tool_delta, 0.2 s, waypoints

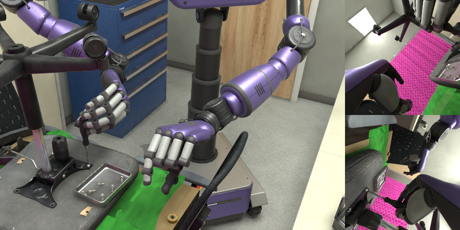R -274 698 1079, -61 20 -76, 77 -7 -64, 26, tips 26 56 218, 37 107 220, 7 109 219, -21 102 213, -48 106 191. L -25 759 866, -33 66 -68, 53 72 44, 45, tips 27 -33 218, 27 -132 220, 11 -76 130, -17 -70 116, -37 -68 104. Camera 1605, 1 52 86, 100 -2 0

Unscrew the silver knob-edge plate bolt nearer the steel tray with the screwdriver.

R501497503479502494485t503527491i499482494m500490496 L500500500t500500500i500501500m500500500r500499500l500499500
